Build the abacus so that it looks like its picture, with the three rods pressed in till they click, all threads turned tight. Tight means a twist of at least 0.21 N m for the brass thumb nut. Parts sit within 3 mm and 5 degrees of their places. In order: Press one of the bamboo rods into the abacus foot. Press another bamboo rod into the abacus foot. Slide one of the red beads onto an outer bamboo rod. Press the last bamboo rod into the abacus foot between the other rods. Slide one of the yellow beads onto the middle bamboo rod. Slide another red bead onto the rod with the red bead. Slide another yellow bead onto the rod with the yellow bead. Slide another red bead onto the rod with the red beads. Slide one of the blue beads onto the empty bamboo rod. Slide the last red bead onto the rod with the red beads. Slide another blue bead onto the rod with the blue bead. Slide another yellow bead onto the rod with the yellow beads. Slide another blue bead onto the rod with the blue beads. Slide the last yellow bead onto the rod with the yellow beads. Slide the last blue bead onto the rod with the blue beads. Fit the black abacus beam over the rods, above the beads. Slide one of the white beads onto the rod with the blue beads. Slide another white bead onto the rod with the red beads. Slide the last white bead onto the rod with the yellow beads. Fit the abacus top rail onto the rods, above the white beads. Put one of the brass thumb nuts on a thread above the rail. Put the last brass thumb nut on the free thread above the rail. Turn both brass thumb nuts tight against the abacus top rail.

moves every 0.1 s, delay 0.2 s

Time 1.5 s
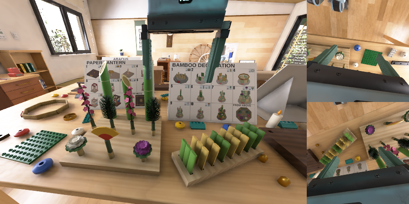C526 R515510306500600500402500519110e568492263 L419524279500600500402500519110e374489220 E511527

hold
R500499500 L500499500
R500496499e499495499 L500496499e499497500
R500491499e499491497 L500492499e498493501
R500487499e499487497 L500488499e497489501
R500485499e498484497 L500485500e498484500
R500481500e497481496 L500481500e499480499
R500478500501500500500e496479495 L500478500e499478499
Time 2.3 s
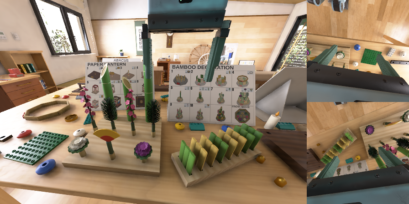C526 R515510306500600500402500519110e567491263 L419524280500600500402500519110e373488221 E511527

R500475500e494478494 L500475500501500500500e500477499
R500476500e493478495 L500476500e500477499
R499478500e494478495 L500478500e500477499
R499480500e496479496 L500480500e500478499
R500480500e496480496 L500480500e500478499
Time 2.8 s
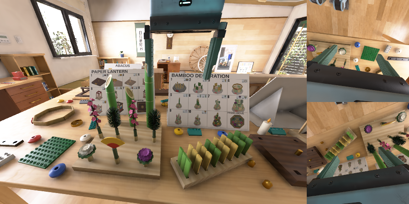C526 R516510310500600501402500519110e566493265 L420524284500600501402500519110e374490225 E511527

R500480500e496480496 L500479500e500478499
R500479500e496479496 L500479500e501478499
R500479500e495479496 L500479500e501478499
R500480500e496480496 L500480500e500479500
R500479500e495479496 L500479500e500479500
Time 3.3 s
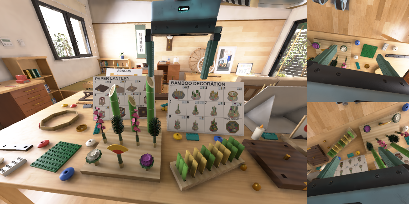C526 R516511314500600501402500519110e564492266 L421525287500600501402500519110e375488228 E511527

R500479501e495479496 L500480500e501479499
R500481500e496480496 L500481500e501479499
R500481500e497480496 L500481500e501480500
R500478500e495479496 L500478500e501479500
R500478500e495479496 L500478500e501479499
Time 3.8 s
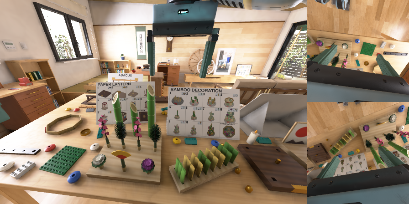C526 R517511317500600501402500519110e562494267 L421525290500600501402500519110e376490231 E511527

R500480500e496480497 L500480500e501479499
R500479500e495479496 L500479500e501479499
R500479500e495479496 L500479500e501479499
R500480500e496480497 L500480500e500479499
R500478500e495479496 L500479500e500478499
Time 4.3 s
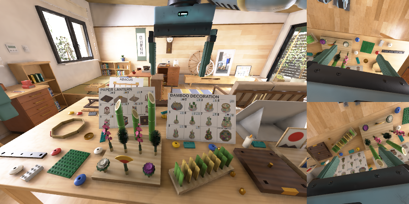C526 R518511320500600501402500519110e560494268 L422525293500600501402500519110e377489233 E511527

R500476500e494478495 L500477500e501477498
R500479499e496479496 L500479500e500478498
R500480499e496480496 L500479500e500478498
R500479500e494479495 L500479500e500478497
R500479500501500500500e494479495 L500479499501500500500e500477497
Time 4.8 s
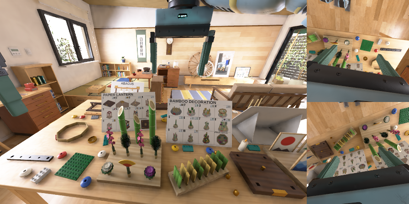C526 R519511323500600501402500519110e558494269 L423525297500600501402500519110e378490237 E511527

R500479499e494479495 L500480499e500477496
R500480499e493480495 L500480499e500477497
R499478498e492480494 L500481500e500477498
R498470495502500499500e492474489 L500480501e501475497
R497458487505500499500e494466482 L500479500e501473496
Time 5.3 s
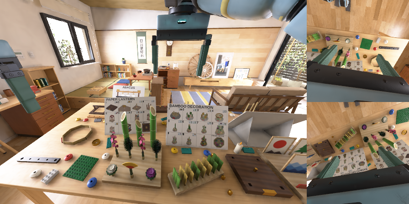C526 R520512329500600502402499519110e556496272 L424527302500600501402500519110e380490241 E511527

R496450480507500498500e496461476 L500479499e502473496
R496450477508500498500e497461474 L500482499e502474497
R496456479507500499500e499464474 L500486501e502475497
R497466483505500499500e499472479 L500491502499500500500e502480499
R498477488504500499500e498483485 L501494503e502488501
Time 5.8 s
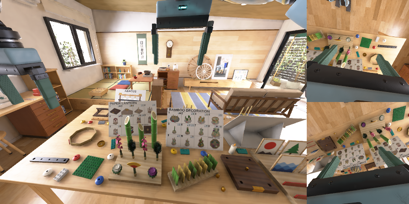C526 R520504331502599511402500519110e554492272 L425530312500600502402500519110e382490249 E511527

R499489494e499493493 L500499503499500500500
L500501502
hold
hold
hold
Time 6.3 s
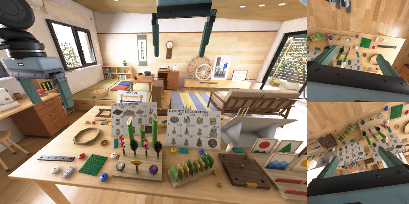C526 R520500332503599517402500519110e555490272 L427534319500600499402500519110e385490256 E511527

hold
E496508
E486531
E475557
E469572
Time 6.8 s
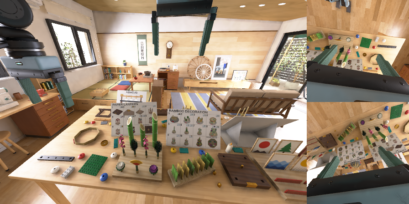C526 R520499332503599517402500519110e555490272 L427533319500600500402500519110e385490256 E511527

E472563
hold
hold
hold
hold
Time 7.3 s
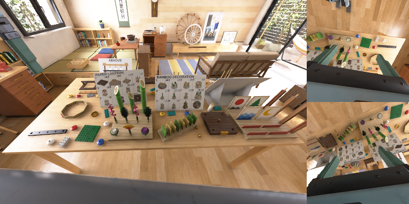C543 R506494336501599517400500506110e549484281 L416528312500600500400500506110e382484243 E503544

hold
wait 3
L498499500
L495500500501501500500
L491501500
L487503499502502499500e494505493
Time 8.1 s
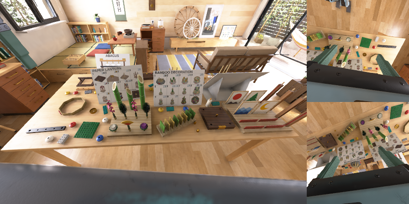C544 R505493336501599517400500505110e549484282 L414527311500600500400500505110e382484243 E503545

L484503499503502499500e492507489
L481505499504503499500e490509488
L478506499504504499500e489511488
L476508499504504499500e488513486
L474511499504505499500e487515486
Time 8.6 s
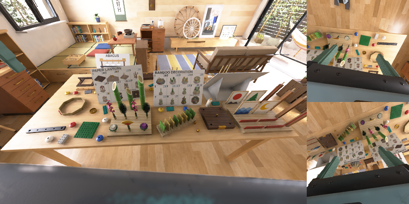C544 R505493336501599517400500505110e549484282 L406529311502600505400502510110e378487238 E503545

L473513498505507500500e485518485
L473515498505508500500e484521485
L474519499505509499500e484523487
L475523500505510499500e485526488
L478525502506512500500e485528489
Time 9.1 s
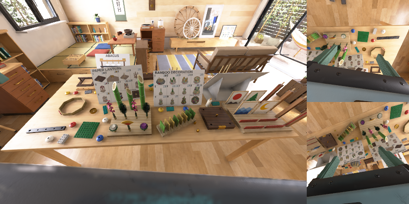C544 R505493336501598517400500505110e549483282 L392536310505599513402502522110e370496231 E503545

L481529503506514500500e485531493
L485529505506516500500e486532495
L490533508506517501500e487533500
L496534511506519502500e488535503
L502533514507521502500e490533507
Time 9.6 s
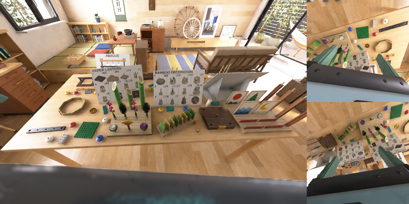C544 R505493336501599517400500505110e549483282 L382551312511597522411499547110e362512226 E503545

R500501500 L508534517507523503500e491534511
L514531519508525505500e493533516
L520529521508526506500e495530519
L526526523509528506500e497528522
L500500500500500500500e500500500
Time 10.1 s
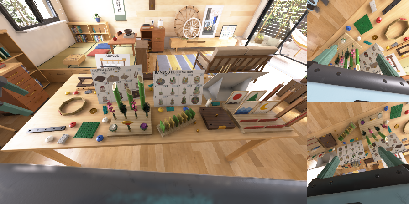C544 R505493336501598517400500505110e549483282 L386569321516594530440486578110e357531231 E503545

hold
hold
hold
hold
hold
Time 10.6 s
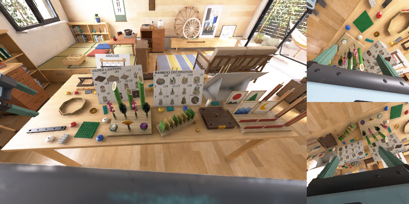C544 R505493336501598517400500505110e549484283 L388570323517594530444484581110e356534234 E503545

R500500500
R499500500500500501500
R497501501500499502500
R495503503500498504500
R493503505501498506500
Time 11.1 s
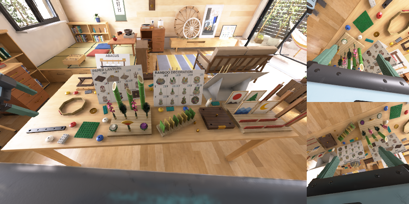C544 R505493337500598517400499505110e549484282 L388570322517594530444484581110e356534233 E503545

R492504506501498508500
R490504505501497509500e510498502
R488504505500497511500e511498501
R485504505500497512500e513502503
R484504506500497514500e515503506
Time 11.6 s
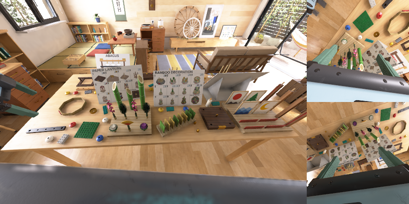C544 R501495339486597518401486500110e553484283 L388570322517594530444484581110e356534233 E503545

R483503505500497516500e518501504
R483502504499498518500e520501504
R482501503497498520500e521504505
R481498503497499521500e521505505
R482496502496501522500e523505504
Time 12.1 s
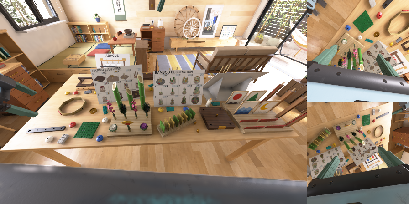C544 R491497341458589516409458496110e561485285 L388570322517594530444484581110e356534233 E503545

R484495502494502523500e525508505
R486492502493503525500e526507505
R489489503492505526500e527506503
R493490506490507526500e527508503
R497488508489509526500e528510502
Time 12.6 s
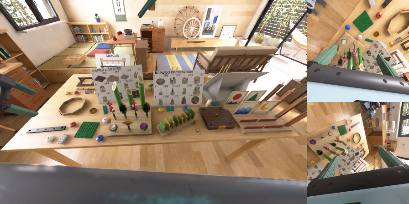C544 R483494343425565510435424504110e573488288 L388570322517594530444484581110e356534233 E503545

R502487511487510526500e528511501
R508487514486512526500e529511499
R514493519484515526500e530514500
R519494522483516525500e528512498
R524498525482518523500e527513497
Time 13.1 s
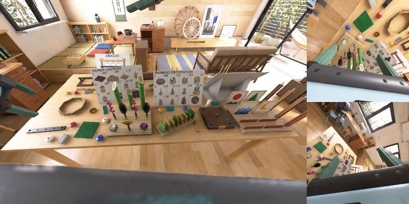C544 R483488349405526517481408533110e588493289 L388570322517594530444484581110e356534233 E503545

R529508528480519521500e527516498
R534510527480520521500e527513494
R539521529478522519500
R542529528478522516500
R544535524477522514500
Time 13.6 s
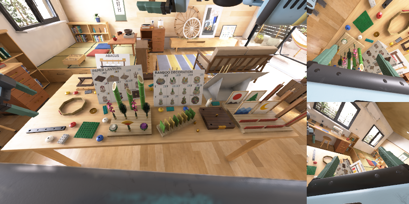C544 R499491363411498546534428561110e603500287 L388570322517594530444484581110e356534233 E503545

R546543520477523512500e522513491
R547548515477523510500e521514491
R547553509476522508500e519513491
R546557503476521506500e519513490
R543558496477520504500e517512490
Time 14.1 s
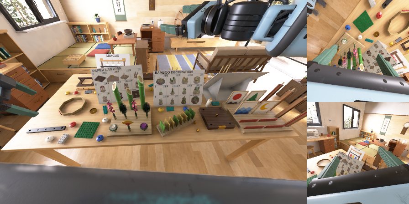C544 R520510373435504576570464562110e615508283 L388570322517594530444484581110e356534233 E503545

R541555490478519503500e515511490
R538555485479518501500e514510490 L500500500
R536554481479516500500e512510491
R532548477481514499500e512509490
R529545475482513499500e510510492
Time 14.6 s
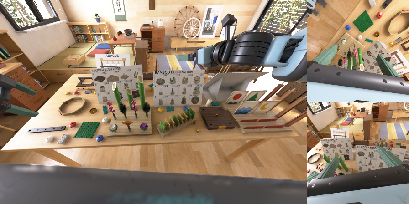C544 R543541370464535586591493541110e625515278 L388570322517594530444484581110e356534233 E503545

R526540474484512498500
R522535475485510498500
R519530476487508498500
R516524479489507498500
R513520482491506498500
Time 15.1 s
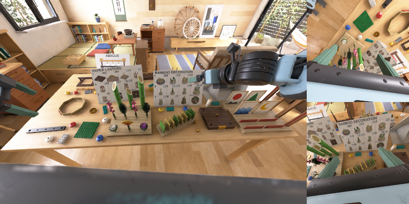C544 R559565355485564575598501518110e631520272 L388570322517594530444484581110e356534233 E503545

R510514486493504498500
R506510489495503498500
R503505494497502499500
R501502498
hold
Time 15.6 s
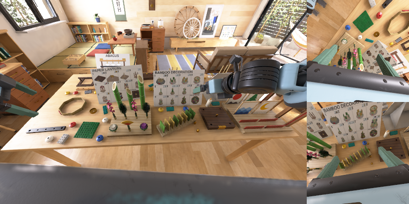C544 R565574347494574567600500509110e633521270 L388570322517594530444484581110e356534233 E503545

hold
R500500500
hold
L501501501500501500500
L502503502501503501500
L505506505502505501500
L508508507503508502500
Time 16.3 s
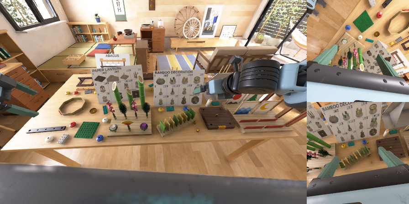C544 R565574347494574567600500509110e633521270 L388571323517594530445484582110e356534233 E503545

L512510510504512503500e499513510
L516512513505516504500
L520512516506518506500
L524513517507520507500
L529512519508524508500
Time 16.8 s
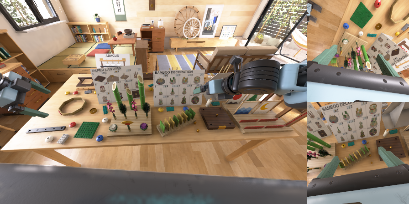C544 R565574347494574567600500509110e633521270 L394575328519592533464475590110e356538237 E503545

L533511520509526510500e504511527
L536509521511528511500e506506528
L542506523513532514500e508502532
Re501504501 L544505521512532516500e510500534
L542500519513531516500e511495532
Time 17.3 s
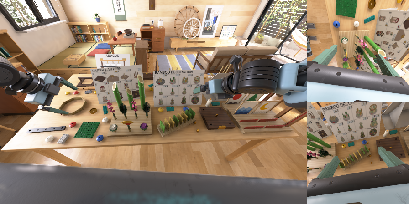C544 R565574347494574567600500509110e633521270 L411581339519590540515457589110e358545251 E503545

L541499517513532517500e512492531
L540497514514532519500e513488529
L538495512514530519500e514484527
L534494510513529520500e513482524
L530494508512527520500e513480521
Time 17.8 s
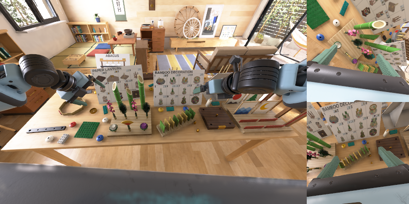C544 R565574347494574567600500509110e633522270 L433581348517585551573455551110e364542269 E503545

L525494506512524519500e513479517
L521493505511522518500e513479514
L517495504509519516500e511482511
L513495503508516514500e510483508
L510496502506513512500e508485506
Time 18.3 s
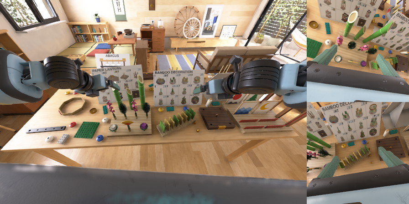C544 R565574347494574567600500509110e633522270 L447578351514578561598481502110e371531279 E503545

L507496502505510510500e507488505
L504498501503506506500e505492503
L502498500502503503500
hold
L500500500
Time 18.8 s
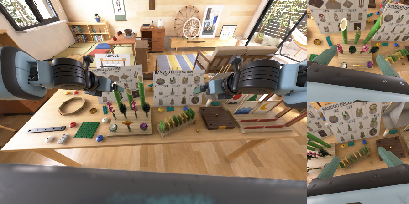C544 R565574347494574567600500509110e633522270 L452576352512574566598500482110e376524282 E503545

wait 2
L500490500
L500482500
L500486500
L500496500
hold
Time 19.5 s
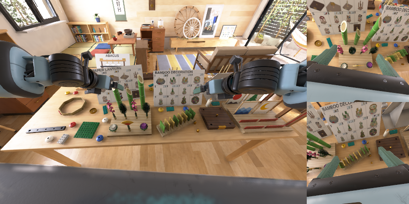C544 R565574347494574567600500509110e633522270 L452573352512574566598500482110e376522282 E503545

hold
hold
B502498496
B504495489
B508492482
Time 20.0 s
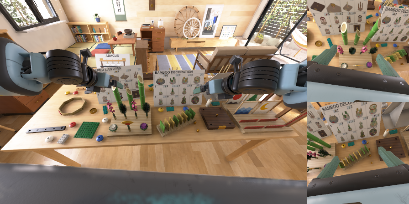C544 R565574347494574567600500509110e633522270 L452571352512574566598500482110e376522282 E503545

B511489474
B514485467
B516482459
L501500500 B519479453
B521475446
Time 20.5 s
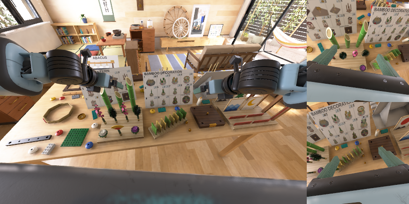C544 R565574347494574567600500509110e632522271 L452571352512574566598500482110e374521279 E503545

B524472441
B526470435
B527469431
B529466426
B530465423
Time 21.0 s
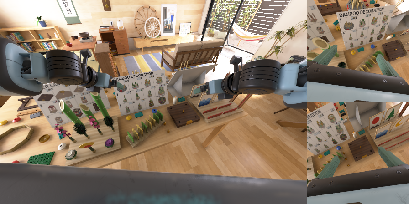C544 R565574347494574567600500509110e630522272 L452571352512574566598500482110e373522277 E503545

B531463421
B531462419
B532461417
B532461416
B533461416
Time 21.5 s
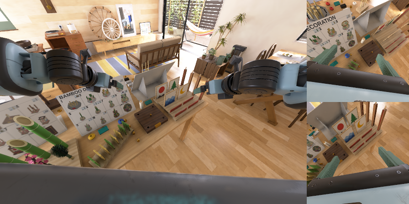C544 R565574347494574567600500509110e630522272 L452571352512574566598500482110e372522276 E503545

B533461416
B532462418
B531463419
B530464422
B529466425
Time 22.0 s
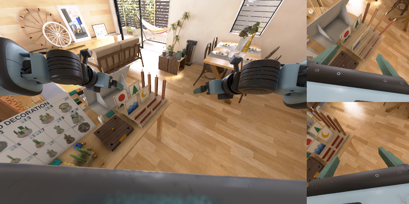C544 R565574347494574567600500509110e630522272 L452571352512574566598500482110e372521276 E503545

B527468430
B526470435
B524472440
B522475445
B519478452
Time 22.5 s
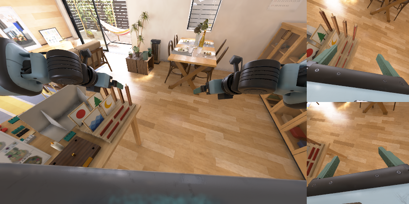C544 R565574347494574567600500509110e631523272 L452571352512574566598500482110e373521277 E503545

B517482459
B514485465
B511488472
B508491480
B506494487
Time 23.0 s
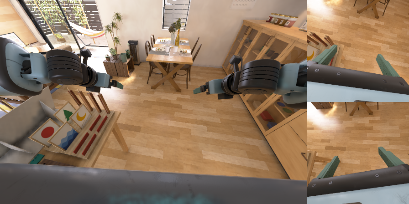C544 R565574347494574567600500509110e632522271 L452571352512574566598500482110e374521279 E503545

hold
B508496503
B517492510
B522489512
B517491509
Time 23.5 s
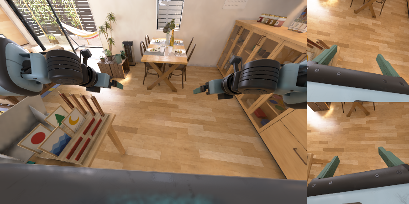C544 R565573347494574567600500509110e634523270 L452571352512574566598500482110e376522283 E503545

hold
hold
hold
hold
hold
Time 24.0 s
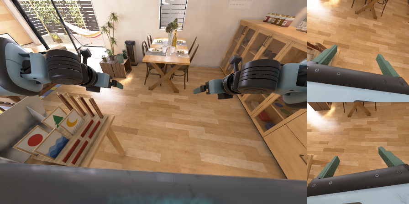C544 R565574347494574567600500509110e633523271 L452571352512574566598500482110e376522282 E503545

hold
hold
hold
hold
hold
